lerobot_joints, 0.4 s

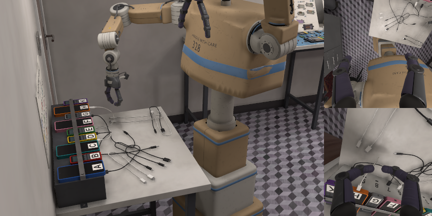R joints 86 54 -107 106 -70 -9 44, 348 -361 114, 3 0 -100, -13 99 0, 15, tips 0 -16 130, 0 15 130. L joints 170 7 -117 95 -74 77 -101, 255 124 559, 0 0 -100, 0 -100 0, 126, tips 0 75 146, 0 -74 147. Torso joints 617. Base. Camera 975 1107 870, -46 -77 -44, -85 52 -2
{"right_j1.pos": 85.9, "right_j2.pos": 54.1, "right_j3.pos": -106.9, "right_j4.pos": 106.2, "right_j5.pos": -69.9, "right_j6.pos": -9.5, "right_j7.pos": 43.7, "right_grip.pos": 12, "right_thumb_x.pos": 0.0, "right_thumb_y.pos": -16.2, "right_thumb_z.pos": 129.9, "right_index_x.pos": 0.0, "right_index_y.pos": 15.4, "right_index_z.pos": 130.2, "left_j1.pos": 169.6, "left_j2.pos": 6.6, "left_j3.pos": -117.2, "left_j4.pos": 94.6, "left_j5.pos": -73.5, "left_j6.pos": 77.1, "left_j7.pos": -100.8, "left_grip.pos": 100, "left_thumb_x.pos": 0.0, "left_thumb_y.pos": 74.6, "left_thumb_z.pos": 146.0, "left_index_x.pos": 0.0, "left_index_y.pos": -74.0, "left_index_z.pos": 146.6, "t1.pos": 617.4, "forward.pos": 0.0, "left.pos": 0.0, "turn_left.pos": 0.0}

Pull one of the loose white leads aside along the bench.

{"right_j1.pos": 81.6, "right_j2.pos": 55.0, "right_j3.pos": -109.4, "right_j4.pos": 122.6, "right_j5.pos": -67.9, "right_j6.pos": -18.9, "right_j7.pos": 27.9, "right_grip.pos": 11, "right_thumb_x.pos": 0.0, "right_thumb_y.pos": -16.5, "right_thumb_z.pos": 129.9, "right_index_x.pos": 0.0, "right_index_y.pos": 15.2, "right_index_z.pos": 130.3, "left_j1.pos": 169.6, "left_j2.pos": 6.5, "left_j3.pos": -117.2, "left_j4.pos": 94.5, "left_j5.pos": -73.5, "left_j6.pos": 77.0, "left_j7.pos": -100.9, "left_grip.pos": 100, "left_thumb_x.pos": 0.0, "left_thumb_y.pos": 74.6, "left_thumb_z.pos": 146.0, "left_index_x.pos": 0.0, "left_index_y.pos": -74.0, "left_index_z.pos": 146.6, "t1.pos": 617.4, "forward.pos": 0.2, "left.pos": -0.1, "turn_left.pos": 0.0}
